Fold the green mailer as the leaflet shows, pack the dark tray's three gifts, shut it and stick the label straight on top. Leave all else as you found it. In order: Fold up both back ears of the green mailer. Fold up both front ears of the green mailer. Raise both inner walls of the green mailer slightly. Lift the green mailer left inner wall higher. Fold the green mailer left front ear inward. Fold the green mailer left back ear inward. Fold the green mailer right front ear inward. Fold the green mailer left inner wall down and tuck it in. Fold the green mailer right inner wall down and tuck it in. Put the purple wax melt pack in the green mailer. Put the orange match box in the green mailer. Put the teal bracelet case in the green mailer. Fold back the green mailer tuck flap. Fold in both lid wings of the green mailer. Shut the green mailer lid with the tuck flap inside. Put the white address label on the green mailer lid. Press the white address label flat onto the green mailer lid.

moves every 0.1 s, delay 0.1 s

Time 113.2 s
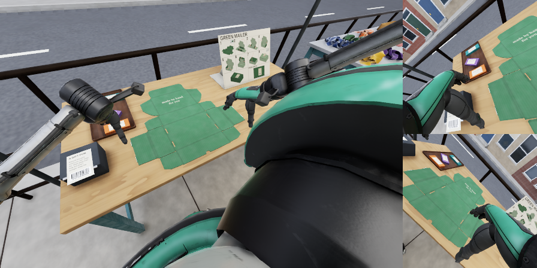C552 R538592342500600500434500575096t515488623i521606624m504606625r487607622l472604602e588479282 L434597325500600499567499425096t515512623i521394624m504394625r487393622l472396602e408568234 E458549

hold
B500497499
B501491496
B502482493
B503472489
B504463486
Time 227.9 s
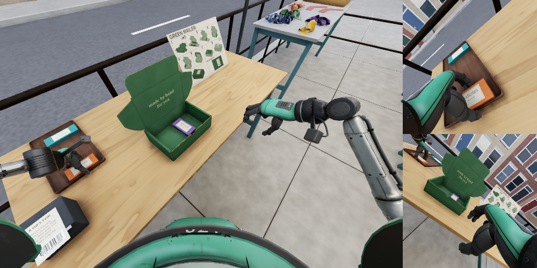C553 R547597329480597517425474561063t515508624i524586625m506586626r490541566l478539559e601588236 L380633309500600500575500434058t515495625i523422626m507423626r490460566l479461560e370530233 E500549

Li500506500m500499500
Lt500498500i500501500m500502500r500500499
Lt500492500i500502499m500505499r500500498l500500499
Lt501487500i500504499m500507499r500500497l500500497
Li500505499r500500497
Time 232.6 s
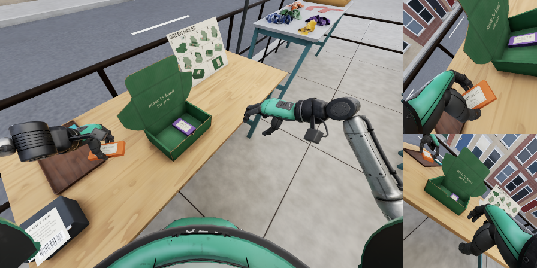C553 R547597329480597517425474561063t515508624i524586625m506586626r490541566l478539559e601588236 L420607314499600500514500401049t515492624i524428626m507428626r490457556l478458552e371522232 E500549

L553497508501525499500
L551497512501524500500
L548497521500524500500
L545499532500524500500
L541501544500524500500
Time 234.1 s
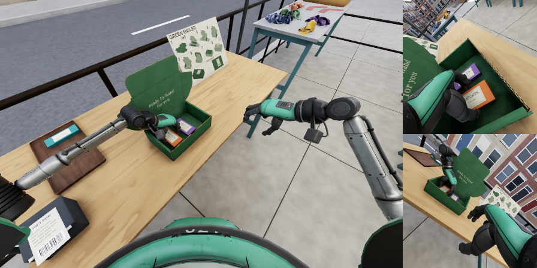C553 R547597329480597517425474561063t515508624i524586625m506586626r490541566l478539559e601588236 L465632344500600500435500424049t514492625i524428626m507428626r490457556l478458551e396578262 E500549

hold
L500500499
hold
Lt500492500i500504499m500504499
Lt500498500i500501500m500501500
Lt500501500i500499500m500499500
Lt500501500i500498500m500498500
Lt500502500i500498500m500498500
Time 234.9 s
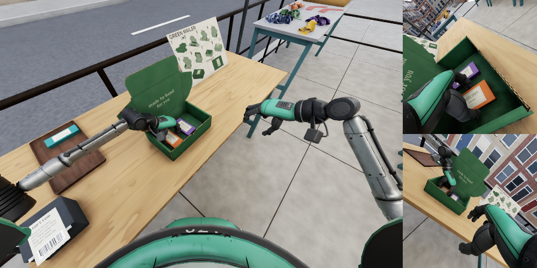C553 R547597329480597517425474561063t515508624i524586625m506586626r490541566l478539559e601588236 L465634344500600500435500424051t515494625i524427626m507427626r490457556l478458551e396578261 E500549

Lt500502500i500498500m500498500
Lt500506500i500492500m500491500r500501502l500501501
Lt500508500i500484500m500485500r500502504l501502505
Lt500505500r500501503l500501504
Lt500500499i500492499r500501506l501502504
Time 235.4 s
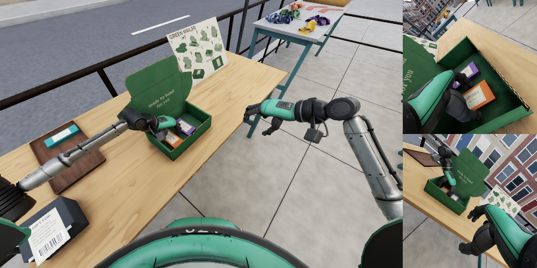C553 R547597329480597517425474561063t515508624i524586625m506586626r490541566l478539559e601588236 L465634343500600500435500424067t515500625i524418626m507418626r490458558l478460552e396578261 E500549

Lt500497499m499497499l501501504
Lt500496500r500501505l501501504
L500492500t500496500r500500502
L500469500m500498500r500500502e492488505
L498448498500499500500m500499500
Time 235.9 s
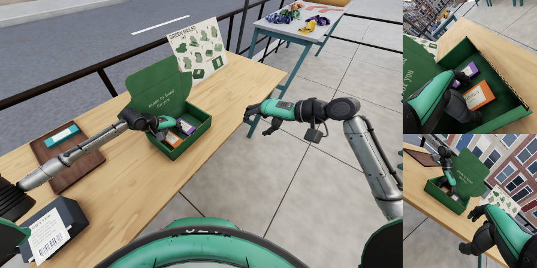C553 R547597329480597517425474561063t515508624i524586625m506586626r490541566l478539559e601588236 L465633343500600500435500424073t515498624i524410625m506410625r490460565l479461559e396578261 E500549

L493442490500495500500m501500500l500500501
L486451478500489500500m500501500
L478468466500483500500
L472484458499479500500
L469492455499477500500
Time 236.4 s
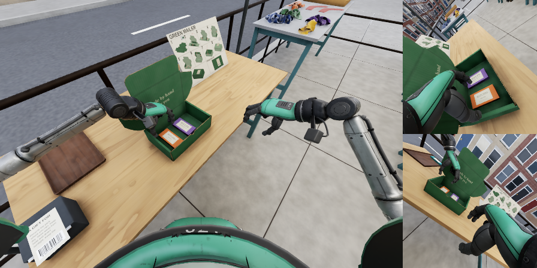C554 R547597329480597517425474561063t515508624i524586625m506586626r490541566l478539559e601588235 L460609336500600501447501415071t515496624i524410625m506410625r490459566l479461560e385568257 E500549

L464496457499477500500
L456499464499478500500
L448503472499479500500
L442505479499481500500
L440507486499483500500e500421482
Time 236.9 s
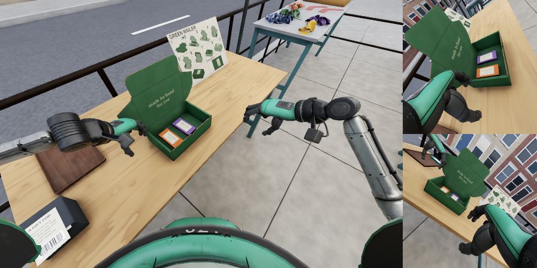C553 R547597329480597517425474561063t515508624i524586625m506586626r490541566l478539559e601588236 L439607316500600501484501401071t515496624i524410625m506410625r490459566l479461560e371540237 E500549

L438507492499483500500e506442484
L438506500500483500500
L439506509500483500500
L440505518499483500500
L442506524499484500500
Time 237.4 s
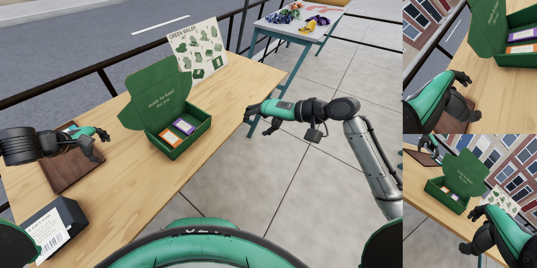C553 R547597329480597517425474561063t515508624i524586625m506586626r490541566l478539559e601588236 L408610314500600501514500401071t515496624i524410625m506410625r490459566l479461560e373513230 E500549

L443506526500484501500
L443506526500484501500
L443505526500483501500
L443505526500483501500
L443505526500484501500
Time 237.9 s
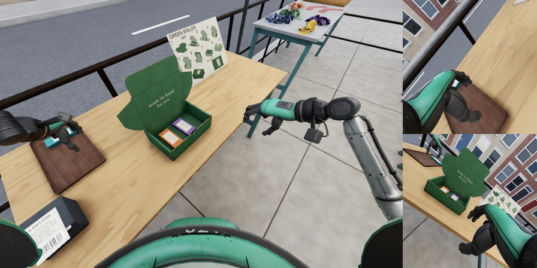C553 R547597329480597517425474561063t515508624i524586625m506586626r490541566l478539559e601588236 L378613327501600500543499410071t515496624i524410625m506410625r490459566l479461560e371521233 E500549

L442505526501484501500
L442505527501483501500
L443506526500483501500
L448512524500485501500
L460527519500488501500
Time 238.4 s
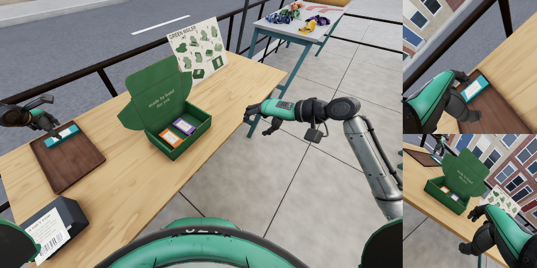C553 R547597329480597517425474561063t515508624i524586625m506586626r490541566l478539559e601588236 L348616340501600500567499426071t515496624i524410625m506410625r490459566l479461560e372545240 E500549

L474536513500492501500
L489525507
L497508503
hold
hold
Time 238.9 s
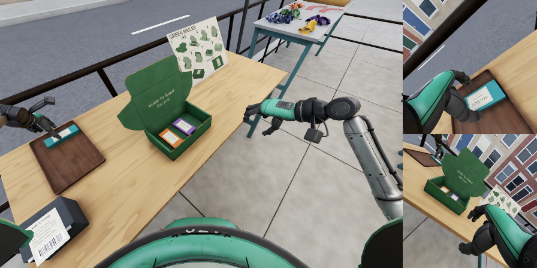C554 R547597329480597517425474561063t515508624i524586625m506586626r490541566l478539559e601588235 L335627346501600499576499435071t515496624i524410625m506410625r490459566l479461560e379560250 E500549

hold
L506500499
L511500498500501500500
L509500498
hold
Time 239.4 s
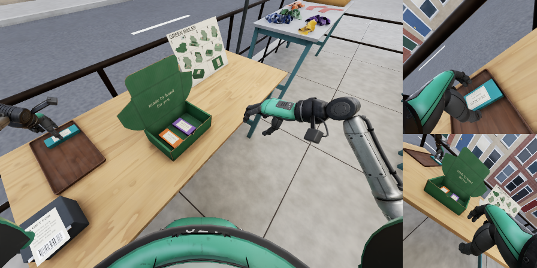C554 R547597329480597517425474561063t515508624i524586625m506586626r490541566l478539559e601588235 L338627345500600500576500434071t515496624i524410625m506410625r490459566l479461560e378559249 E500549

L501500500
hold
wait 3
L501500499
hold
hold
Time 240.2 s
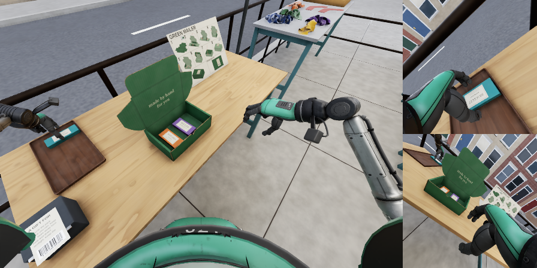C553 R547597329480597517425474561063t515508624i524586625m506586626r490541566l478539559e601588236 L339627345500600500575499434071t515496624i524410625m506410625r490459566l479461560e378559249 E500549

hold
L499505500t500501500m500499500
L499512500
L499515500
L499514500
L500508500
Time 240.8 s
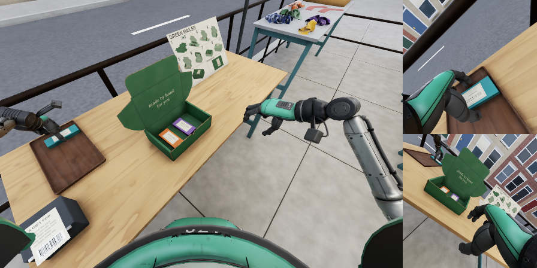C553 R547597329480597517425474561063t515508624i524586625m506586626r490541566l478539559e601588236 L338631345500600500575499434072t515496624i524410625m506410625r490459566l479461560e379561250 E500549

L500503500
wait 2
Lt500496500i500504500m500503500
Lt500494500i500506500m500505500
Li500506500m500505500
Lt500495500i500506500m500505500
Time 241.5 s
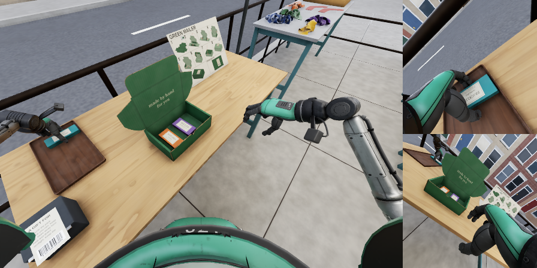C553 R547597329480597517425474561063t515508624i524586625m506586626r490541566l478539559e601588236 L338634345500600500575499434066t515494624i524413625m506412625r490459566l479461560e380562250 E500549

Lt500495500i500505500m500505500
Lt500495500i500505500m500505500
Lt500496500i500505500m500505500
Lt500496500i500505500m500505500
Lt500501500i499500500m500505500
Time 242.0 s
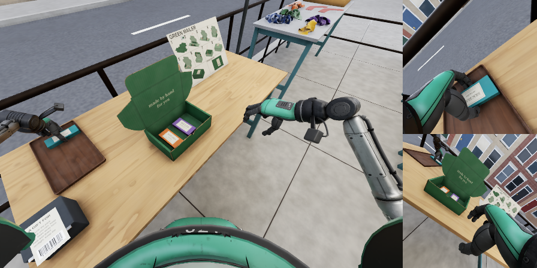C553 R547597329480597517425474561063t515508624i524586625m506586626r490541566l478539559e601588236 L338634345500600500575500434051t515487624i524421625m506420625r490459566l479461560e380562250 E500549

Li500499500m500505500
Lt500496500i500501500m500501500
Lt500490499i500504499m500501499r500500498l500499498
Lt500485499i499507500m500503499r500500497l501500497
Lt500488499l501499497
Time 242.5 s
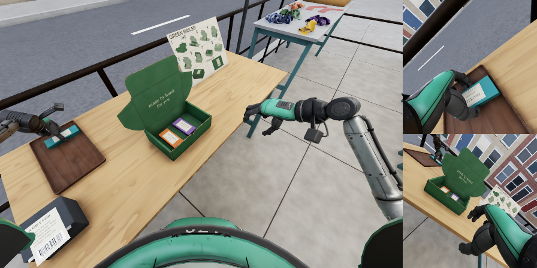C553 R547597329480597517425474561063t515508624i524586625m506586626r490541566l478539559e601588236 L338634345500600500575500434049t515486624i524422625m506422625r490459566l479461559e380562250 E500549

Lt501488499i499507500m500506499r500500497l501499497
Lm500507499r500500497
Ll500500498
Lr500500497l500500498
hold
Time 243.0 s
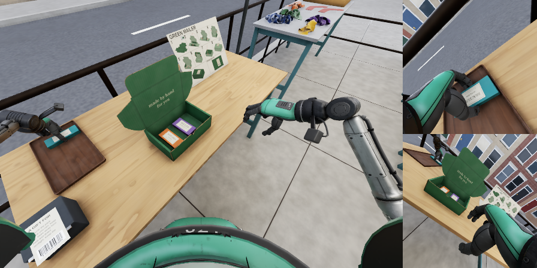C553 R547597329480597517425474561063t515508624i524586625m506586626r490541566l478539559e601588236 L338634345500600500575500434047t515485624i523423626m506423625r490459560l479460554e380562250 E500549

Lr500499497l500499498
L501495499
L503474500
L507450499i500506499m500505499r499499498l500499498
L519442496
L533450490
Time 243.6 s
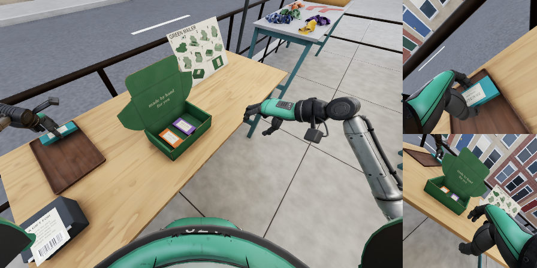C554 R547597329480597517425474561063t515508624i524586625m506586626r490541566l478539559e601588235 L340624345500600500575500434047t515485625i524423626m506423625r490458557l479459552e377557247 E500549

L547470482
L555487475
L560497471
L561499470
L561500470
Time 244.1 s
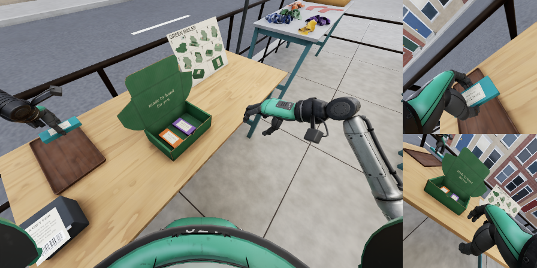C553 R547597329480597517425474561063t515508624i524586625m506586626r490541566l478539559e601588236 L363609336499600500575501434047t515485625i524423626m506423625r490458556l478458551e371538237 E500549

L560501470
L560500470
L560500470
L560500470
L560500472
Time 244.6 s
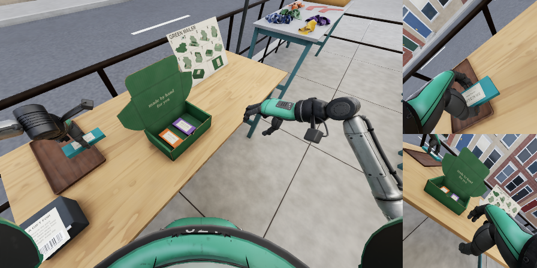C553 R547597329480597517425474561063t515508624i524586625m506586626r490541566l478539559e601588236 L394609320499600500575501434047t515485625i524423626m506423625r490458556l478458551e371530236 E500549

L562498480e506556510
L564496491e516576520
L565495502e530584532
L563494509e542574541
L554494513e542553540
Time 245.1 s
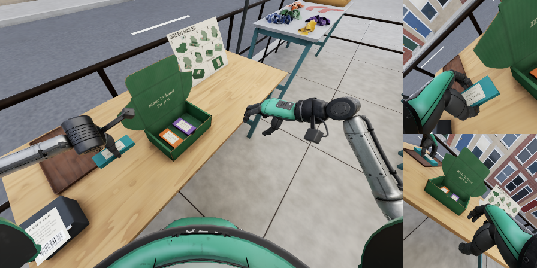C553 R547597329480597517425474561063t515508624i524586625m506586626r490541566l478539559e601588236 L426608312500600500575500434047t515485625i524423626m506423625r490458556l478458551e377559243 E500549

L544495513e530520542
L537497513e516488548
L535498520e516476553
L538499534500499499500e528484552
L542500545e540496546
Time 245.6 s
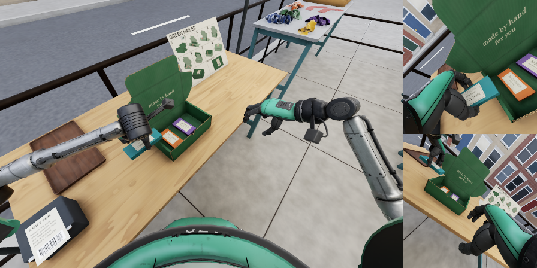C553 R547597329480597517425474561063t515508624i524586625m506586626r490541566l478539559e601588236 L449606320499600500575500434047t515485625i524423626m506423625r490458556l478458551e392567267 E500549

L542500551e546501540
L540504551e547501533
L537511550e547501527
L529525539e539505516
L517546522e525513503
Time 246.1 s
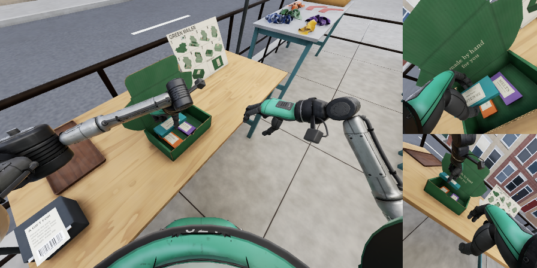C553 R547597329480597517425474561063t515508624i524586625m506586626r490541566l478539559e601588236 L470609345500600499576500435047t515485625i524423626m506423625r490458556l478458551e415567287 E500549

L506549508e512516496
L500534501
L498518500
L499513499
L499510499
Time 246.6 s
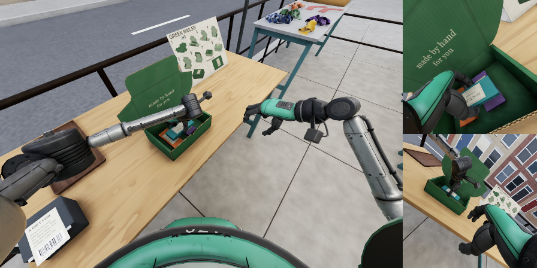C554 R547597329480597517425474561063t515508624i524586625m506586626r490541566l478539559e601588236 L475626351500600500576500435047t515485625i524423626m506423625r490458556l478458551e422572287 E500549

hold
hold
hold
L500500500t501491499i499505499m500504499r500499500
Lt500497500i500502500m500501500
Lt500501500i500499500m500499500r500501500
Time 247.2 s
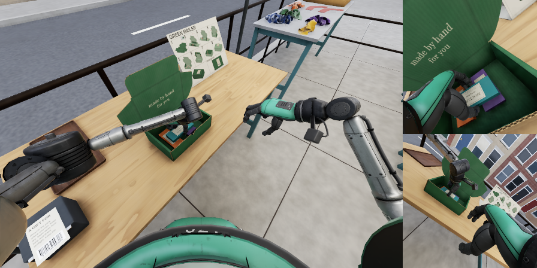C553 R547597329480597517425474561063t515508624i524586625m506586626r490541566l478539559e601588236 L474629351500600500576500435047t515485624i524423625m506423625r490458556l478458551e422573287 E500549

Lt500501500i500499500m500499500r500501500
Lt500502500i500498500m500498500
Lt500502500i500497500m500497500
Lt500505500i500494500m500494500r500500501l500501501
Lt500506500i500492500m500492500r500502503
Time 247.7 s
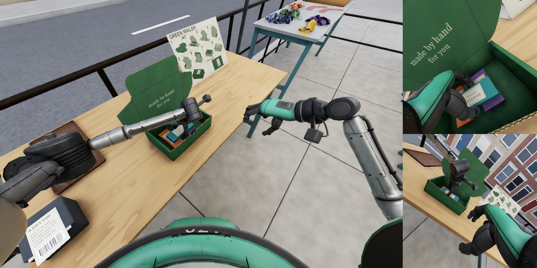C553 R547597329480597517425474561063t515508624i524586625m506586626r490541566l478539559e601588236 L474629351500600500576500435053t515488625i524421626m506420626r490458556l478458551e422573287 E500549

Lm500494500r500501506l500501504
Lr500501504
Lr500500503l501501506
Lr500500502
L500496500r500500502l501501504
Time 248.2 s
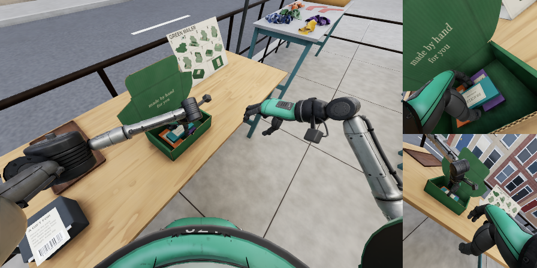C553 R547597329480597517425474561063t515508624i524586625m506586626r490541566l478539559e601588236 L474629351500600500576500435066t515494625i524413626m506413626r490460561l478460555e422573287 E500549

L500479500r500500502l500500502
L501460499501501500500r500500502
L503452496503505500500r500500502l500500501e490484506
L507456492504509500500r500500502e488484505
L510466488506513500500
